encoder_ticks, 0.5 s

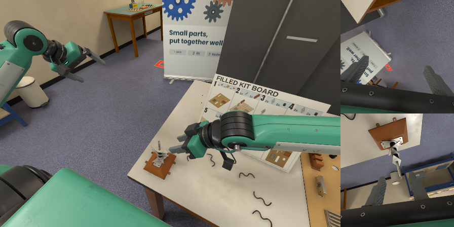R joints 95 21 -100 123 -105 38 -153, 397 134 965, 0 70 -72, -99 10 9, 46. L joints -15 73 47 118 80 -85 62, 490 551 1095, 65 -6 -76, -54 67 -51, 110. Torso joints 590. Base. Camera 129 38 1384, 65 30 -70, 42 -91 0
3126,2286,907,3451,850,2477,313,46,1879,2875,2578,3390,2957,1083,2756,110,590,0,0,2048

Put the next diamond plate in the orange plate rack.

3075,2238,876,3412,764,2451,267,46,1879,2874,2578,3390,2958,1083,2756,110,590,0,0,2048
